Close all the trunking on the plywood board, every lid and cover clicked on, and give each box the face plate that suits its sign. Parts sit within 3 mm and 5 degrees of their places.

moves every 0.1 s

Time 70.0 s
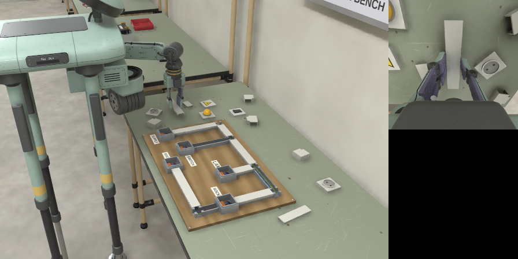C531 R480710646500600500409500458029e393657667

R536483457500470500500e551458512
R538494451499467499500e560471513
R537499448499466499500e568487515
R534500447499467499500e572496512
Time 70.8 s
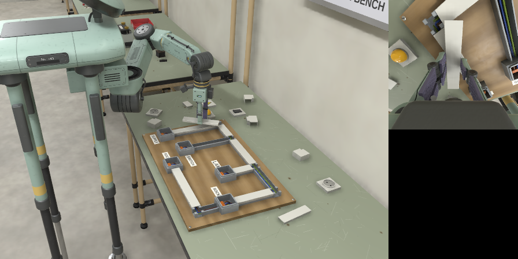C531 R508706601500600501483500401029e453644672

R520500441500467500500e575505478
R517501443499469499500e566504473
R512501454499476499500e547498475
R507501469499483500500e532501481
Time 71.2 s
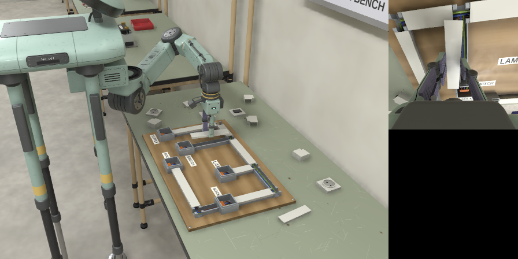C531 R515706578500600501527501404029e481643661

R503503485499491500500e517510493
R501506496e508514500
R500505500e503510502
hold
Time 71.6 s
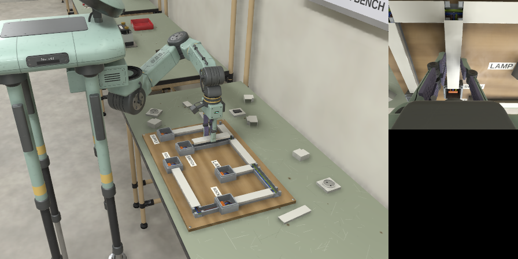C531 R516707574500600500535500406029e486648659

hold
hold
R500503500
R500506500
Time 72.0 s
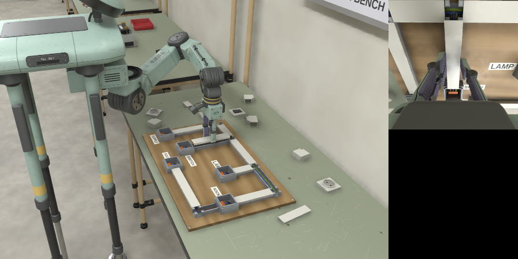C531 R516708574500600500534500406029e486648659

R499505499
R498503499
R498504499
R499505500
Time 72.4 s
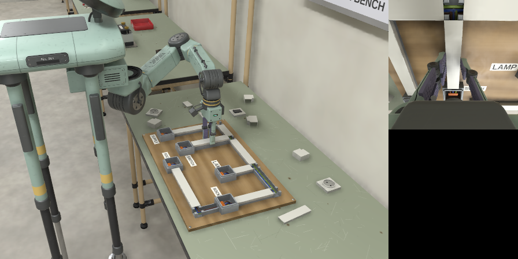C531 R515710574500600500534500406029e486649659

R500505500
R500506500
R500509500
R500511500
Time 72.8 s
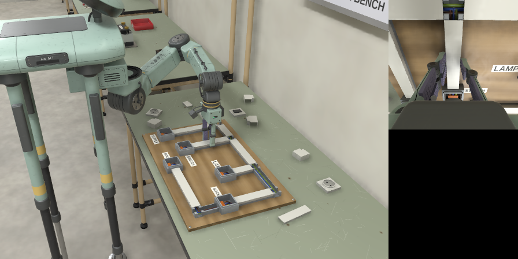C531 R515712574500600500534500406029e487650659

R500514500
R500516500500500500500
hold
R500514500
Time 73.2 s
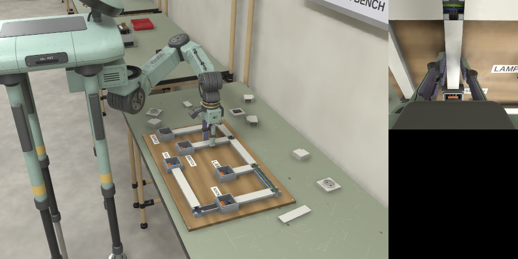C531 R515712574501600500534500406029e487650659

R500507500
R500500500
R500498500
hold
hold
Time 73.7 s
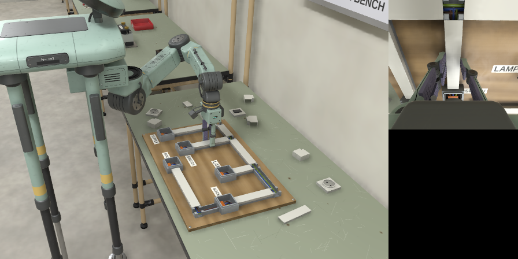C531 R515712574500600500534500406029e487650660

R500498500500500500510
hold
hold
hold
